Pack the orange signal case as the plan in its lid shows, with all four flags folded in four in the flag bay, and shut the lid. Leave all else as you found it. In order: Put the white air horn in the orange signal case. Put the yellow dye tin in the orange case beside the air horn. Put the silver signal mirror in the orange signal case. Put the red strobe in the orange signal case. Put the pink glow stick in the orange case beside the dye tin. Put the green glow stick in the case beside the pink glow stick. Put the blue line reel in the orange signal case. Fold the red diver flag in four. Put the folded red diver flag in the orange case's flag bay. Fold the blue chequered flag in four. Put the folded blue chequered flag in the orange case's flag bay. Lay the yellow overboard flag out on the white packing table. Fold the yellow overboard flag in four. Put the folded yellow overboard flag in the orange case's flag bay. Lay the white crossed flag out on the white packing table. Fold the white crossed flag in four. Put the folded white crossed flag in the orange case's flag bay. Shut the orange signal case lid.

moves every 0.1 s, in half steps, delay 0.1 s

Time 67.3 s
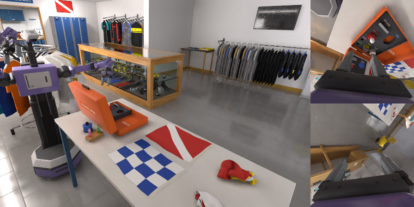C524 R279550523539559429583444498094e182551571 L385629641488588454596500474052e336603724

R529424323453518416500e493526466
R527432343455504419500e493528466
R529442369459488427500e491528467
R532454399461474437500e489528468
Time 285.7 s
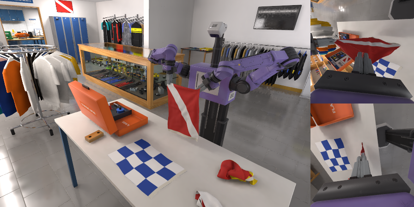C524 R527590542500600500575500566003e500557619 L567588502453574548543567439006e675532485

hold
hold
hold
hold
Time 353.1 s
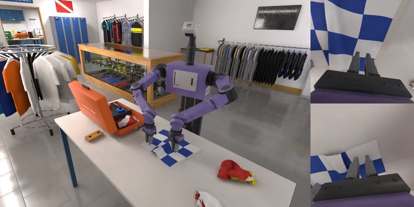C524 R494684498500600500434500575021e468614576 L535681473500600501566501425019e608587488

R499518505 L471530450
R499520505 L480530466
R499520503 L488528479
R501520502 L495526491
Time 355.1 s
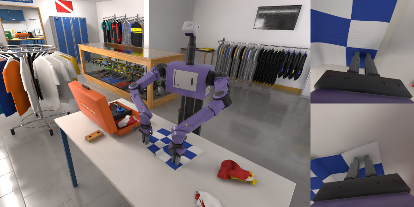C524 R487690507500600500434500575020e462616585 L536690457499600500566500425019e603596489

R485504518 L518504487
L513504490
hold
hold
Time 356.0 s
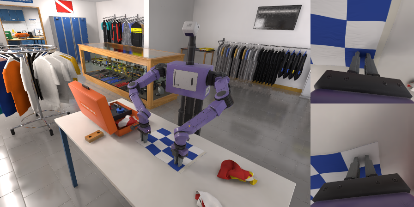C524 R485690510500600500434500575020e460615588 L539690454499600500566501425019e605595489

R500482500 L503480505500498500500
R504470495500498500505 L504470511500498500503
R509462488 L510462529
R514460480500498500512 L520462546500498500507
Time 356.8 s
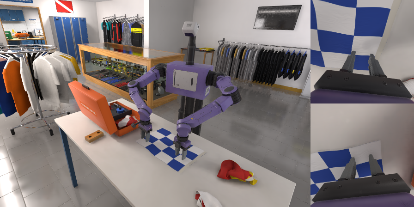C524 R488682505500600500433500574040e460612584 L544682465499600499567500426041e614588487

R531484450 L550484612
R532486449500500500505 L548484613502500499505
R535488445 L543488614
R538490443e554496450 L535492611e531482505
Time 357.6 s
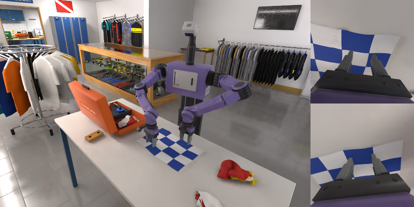C524 R499679487500600501433500574054e475611569 L556679498500600500567500426053e627580487

R550508431 L489510583e461502497
R545508439 L488508574e466504497
R536506451 L491508559
R526504466 L493504543
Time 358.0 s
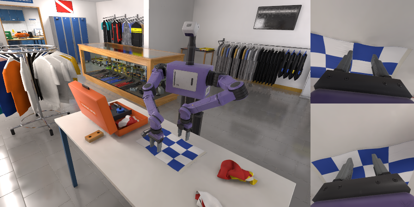C524 R506680477500600501433500574057e492609559 L554680510500600500567500426056e622580487

R516502479 L496502525
hold
hold
hold
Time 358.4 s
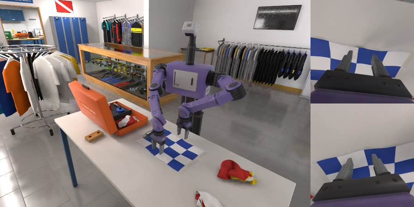C524 R509681474500600500433500574057e504607555 L554681515500600500567500426056e619581487

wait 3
R500498500e489506502 L500498500e503502501
Re480514502 Le505506501
Re473524502 Le510512501
Re470530504 Le513516502
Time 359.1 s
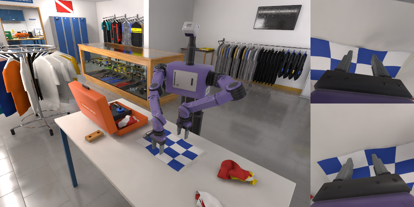C524 R509681473500600500433500574057e503607555 L554681515500600500567500426056e619581487

Re469534502 Le514518504
Re469536502 Le514520504
Re473536502 Le515522505
Re478534501 Le515522505
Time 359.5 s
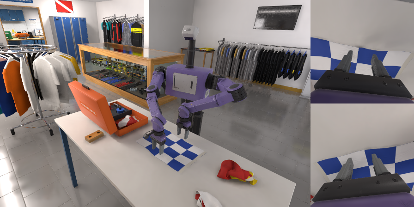C524 R509681473500600500433500574057e498612556 L554681515500600500567500426056e621584487

Re482532501 L500500500e512522505
Re487526501 Le512520505
R500500500e491520501 L500502500e509516504
hold
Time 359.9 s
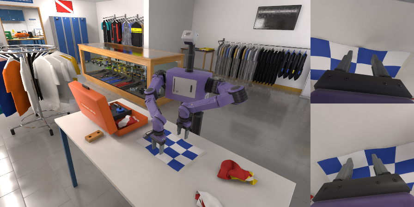C524 R509681473500600500433500574057e495617556 L554681515500600500567500426056e624587488

hold
hold
hold
R500506500 L498504501
R500512500 L498510501
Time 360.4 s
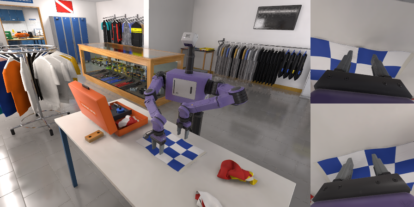C524 R509680473500600500433500574057e495619556 L554681515500600500567500426056e624588488

R502520499 L497520499
R502528499 L496528500
R503534498 L496534500498500501500
R503536498 L496536500
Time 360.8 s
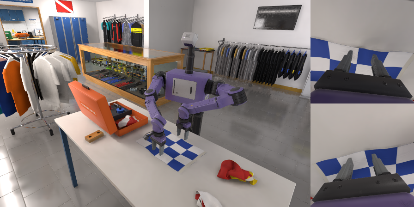C524 R509683473500600500433500574057e496619556 L554683515500600500567500426056e623589488

R501534497 L496532500
R501528497 L497528499
R500524500 L498522501e496518498
R500518500 L498518501
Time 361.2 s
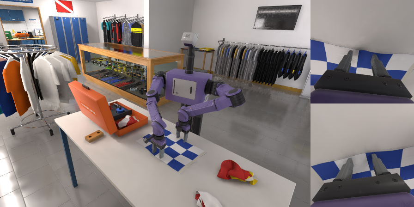C524 R509688473500600500433500574057e499621555 L553688515500600500567500426056e621592487

R500514500 L500512500
R500508500 L500508500
R500508500500500500497 L500506500500500500497
R500508500500500500496
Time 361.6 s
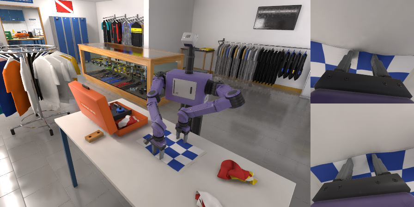C524 R509690473500600500433500574057e500621555 L553690515500600499567500426056e620594487

hold
R500508500502500499490 L500506500502500499490
hold
R500508500502500499497 L501506497500500500497
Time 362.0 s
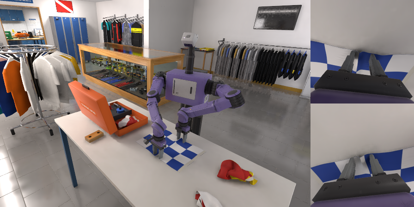C524 R509690473500600500433500574044e500621555 L553690515499600499567500426044e620594487

hold
R498508501500500500490 L501506497500500500490
hold
R498508501500500500497 L500506500499500498497
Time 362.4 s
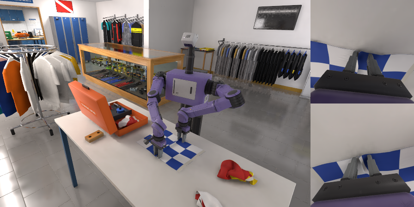C524 R509690473500600500433500574031e501621555 L553690515499600499567500426031e620594487

hold
R500508500502500499490 L500506500500500500490
R500508500502500499490 L502506499502500499490
R500508500502500499497 L501506497502500499497
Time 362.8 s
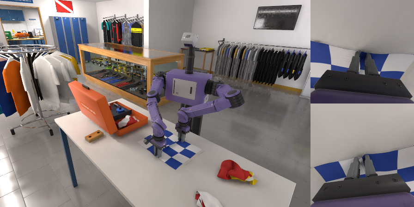C524 R509690473500600500433500574019e500621555 L553690515500600499567499426019e620593487

hold
R500508500500500500491 L501506497500500500491
R500506500500500500492 L501506497500500500491
R499506498500500500495 L502504499500500500495
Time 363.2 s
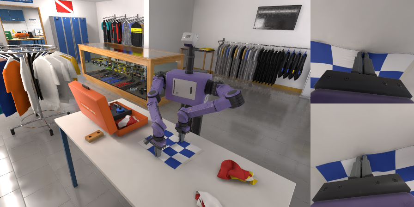C524 R509690473500600500433500574007e500621555 L553690515500600500567500426008e620594487

R499504498 L502502499
hold
R498502501
hold
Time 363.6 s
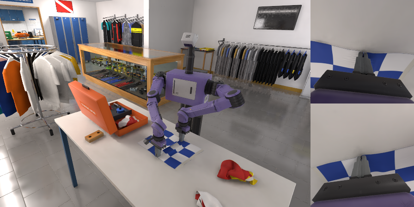C524 R509690473500600500433500574003e500621555 L553690515500600500567500426003e620593487

hold
hold
hold
R500494500 L500494500
R501484502 L501484502
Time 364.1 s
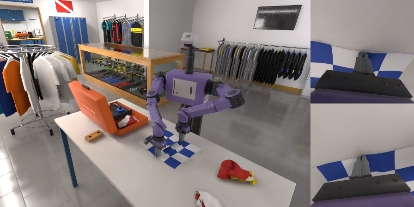C524 R509690473500600500433500574003e499621555 L553690515500600500567500426003e620593487

R502466503 L502466503
R503448505 L504448507e515472505
R505430509500502500500e465482507 L505430509500502500500e523464507
R506418510e464478505 L506418510e527458510
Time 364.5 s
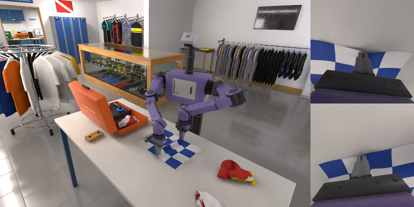C524 R509685473500600500433500574003e497620556 L553685515500600500567500426003e621591488

R504412514500504500500e462476506 L506410510500504500500e529454513
R500408516500506500500e462470506 L508408509499506498500e528452516
R495408519502508499500 L506408506499508498500e530456515
R492410521502512499500 L507410505501512497500
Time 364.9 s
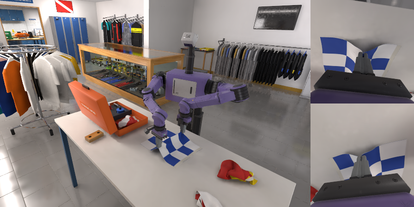C524 R510671475500600499435500576003e490617557 L554671517499600499565500424003e626584489

R486410524502514499500 L507412500502516499500
R484412528502518499500 L508412498502518499500
R481414530500520500500 L507414496500520500500
R478416529500522500500e459462517 L507418491499522498500e528474516
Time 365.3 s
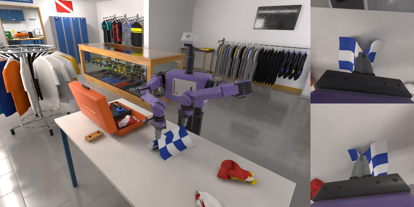C524 R508658479500600500441500581003e484611559 L555657517500600500559500419003e631578492

R474424531500526500500e460466519 L504426486497526499500
R473434532499528498500 L500436479496528498500
R470450532496534498500 L496448470495534499500
R466462534494536497500 L491460461494536497500
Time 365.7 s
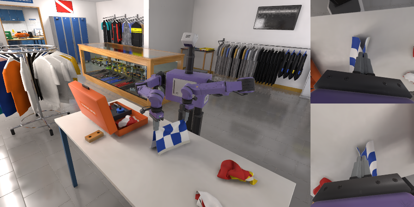C524 R505646484500600499452501588003e477605562 L556646514500600498548499412003e635574494

R465470535494540497500 L488468456492540498500
R463474536492542498500 L485474451491540496500
R462476534492542498500e450486541 L485476451491542496500
R462478534492542498500e452492544 L484478449491542496500e493508492
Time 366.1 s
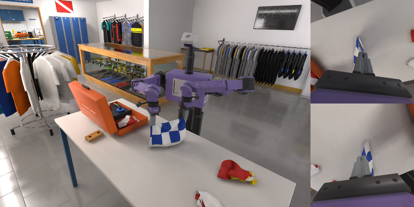C524 R499641489501600494472506596003e469602568 L554641508501600494528495404003e635574495

R460478535492542498500 L485478451489542497500e493512492
R460478535492542498500 L484478449489542497500
R462478534492542498500 L481478448490542499500
R465480532492542498500 L479480448490544499500
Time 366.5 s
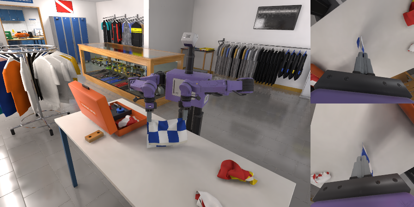C524 R493638494500599489494511599003e461600575 L551637500500599489506489401003e634575494

R470486532490544499500 L470486446488544500500
R473490530489544502500 L464490442488544503500
R477494528489544502500e473492537 L456494440488544503500e479524487
R478496527489544504500e478494534 L451496441487544505500e478530485
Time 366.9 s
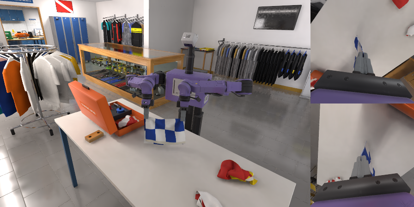C524 R488635499497599484517516597003e456597582 L547635492497599484483484403003e632576493

R482498525489546504500 L448498440487546505500
R482498525489546504500 L446500439487546505500
R483500526489546504500 L446500439487546505500
R483500526489546504500 L446500439487546505500
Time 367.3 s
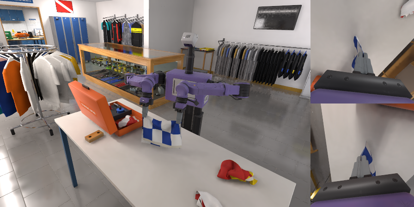C524 R485635503490597479539523589003e453596587 L538635482490597479460477411003e628581491

R483500526489546504500e487486526 L445500442488546507500e477534488
R483500526490544506500e490488522 L447500441488544507500e477536488
R484500524490540506500 L450498446488542507500
R485500522491536505500 L456498452490536506500
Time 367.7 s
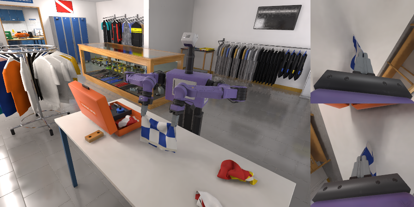C524 R483635507482596477559529575003e451594591 L530635473482596477441471425003e624585489

R490500518493530504500 L464498463491528505500
R492498514495522503500 L475500473493520504500
L485500486
hold
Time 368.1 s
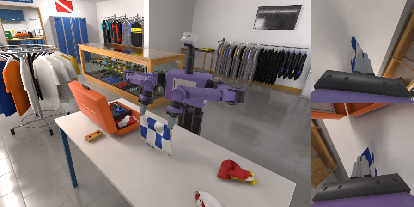C524 R481635510476594476569534564003e450592594 L524635467476594476431466436003e621588488

hold
R500500500
L500500500
hold
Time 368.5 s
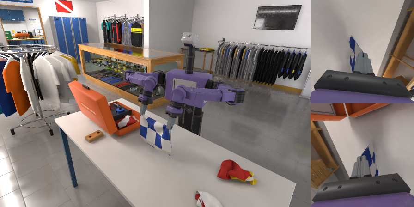C524 R481635510476594476570534563003e450591594 L524635467476594476430465437003e621589488

hold
hold
L500500500500502500500
hold
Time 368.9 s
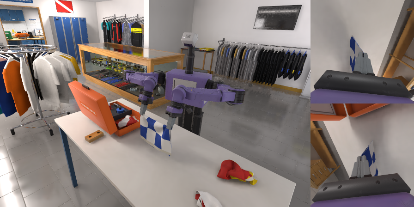C524 R481635510476594476570534563003e450591594 L524635467476594476431465437003e621589488

hold
hold
hold
hold
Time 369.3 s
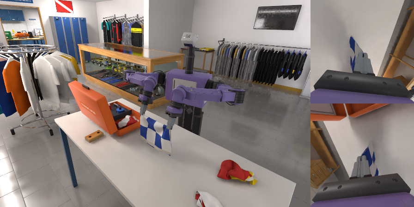C524 R481635510476594476570534563003e450591594 L524635467475594476430465437003e621589488

hold
hold
hold
hold
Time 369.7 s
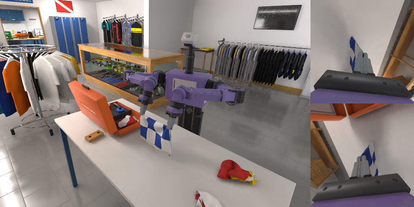C524 R481635510476594476570534563003e450591594 L524635467475594476430466437003e621589488

hold
hold
hold
hold
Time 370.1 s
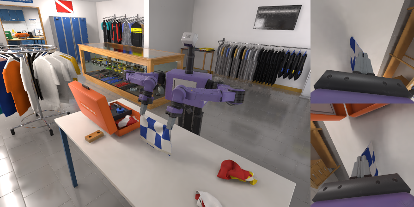C524 R481635510476594476570534563003e450591594 L524635467475594476430466437003e621589488

hold
hold
hold
hold
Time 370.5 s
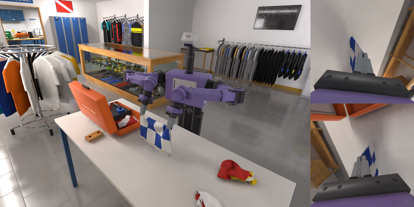C524 R481635510476594476570534563003e450591594 L524635467475594476430466437003e621589488

hold
R500502500498500501500 L500502500498500501500
R500506500497500502500 L500506500497500502500
R502514503493500504500 L501514502495500503500
R505522504492500507500 L505520504492500507500
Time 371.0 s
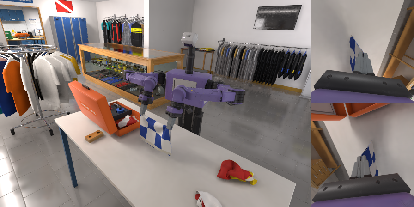C524 R481635510475594476569535563003e450591594 L524635467475594475430465438003e621589488

R511530510491500508500 L511530510492500507500
R515538514492500507500e496520505 L516536516492500510500e536526498
R522542522492500507500e496518505 L522542522492500507500
R526546529e496522505 L526546529494500506500
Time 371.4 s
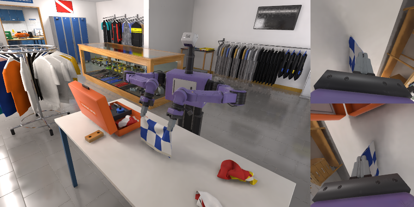C524 R482639511472592472568540561003e449593595 L525639468472592472432460439003e624591488

R532550535496502505500e494520506 L532550535
R537552539 L537552539
R541556543 L540556541
R545558545 L544558544
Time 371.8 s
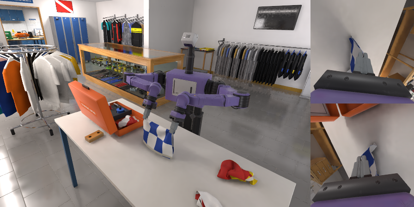C524 R487647515469590470567543560003e448596596 L529646472469590469433457440003e630595488

R546560547 L546560547
R547560549e500520496 L547562549
R547562549502500499500e500526493 L547562549
R548562551e504530486 L549562548
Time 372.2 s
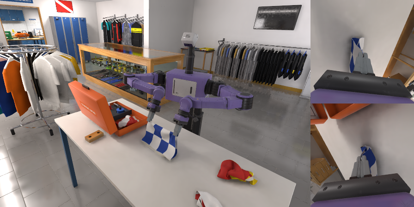C524 R494656522469590469567543560003e448598595 L536655479469590469433457440003e636598488

R548560551 L547560549e538530510
R548560551 L548562551
R548562551 L548562551
R547560549 L547562549
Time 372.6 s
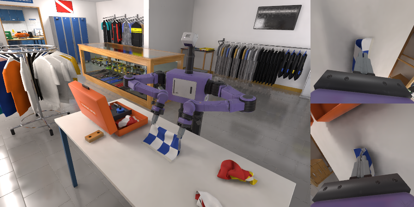C524 R501665530469590470567543560003e449603593 L544665486470590469433457440003e642602490

R547560549502500499500 L547562549502500499500
R547560549 L547560549
R544556544e519534473 L545556545
R540550541 L540550541
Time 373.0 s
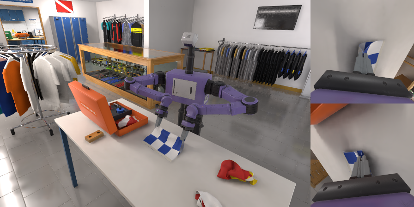C524 R509675537469590470568543560003e451607589 L551675494470590470433457440003e647606492

R531538533 L530538531
R521528525 L520528523
R513516514 L513516514
hold
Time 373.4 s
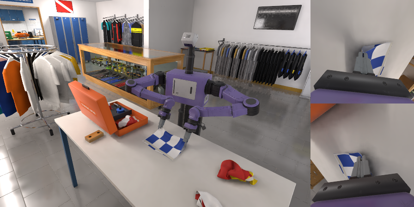C524 R514682543470591470568542560003e454611586 L557681499470590470433457440003e651609494

hold
hold
hold
R501502502 L501502502
R502504503501500497500 L502502503502500499500
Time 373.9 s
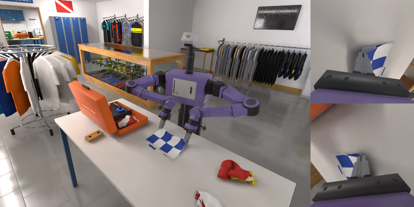C524 R515683543470591471568542560003e454612585 L558683500470591470433458440003e651609494

R506506506502500496500 L506506506502500496500
R511508510506500494500 L509508511506500494500
R513512513508500493500 L513512513508500493500
R516514516509500492500 L516514516509500492500
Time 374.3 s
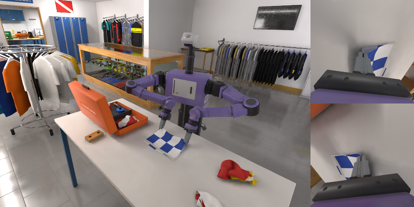C524 R516684544472592472568540561003e454612585 L558683501472592472432460439003e651609494

R516514516508500493500 L516516516508500493500
R515514514508500493500 L515514514507500491500
R512510512506500494500 L512512512506500494500e501508502
R508508509504500495500 L508508509504500495500
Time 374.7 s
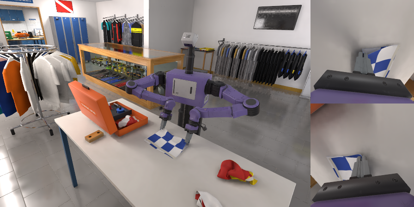C524 R518686547475594476570535563003e454613585 L561686503475594475430465437003e651609494

hold
hold
hold
hold
hold
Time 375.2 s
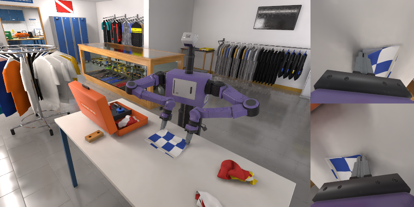C524 R519687548477595477570533563003e454614585 L562687504477594477430467437003e651610494

R500500500500500500510 L500500500500500500510
R500500500500500500504 L500500500500500500504
R500500500500500500510
R501498502 L501498502500500500504
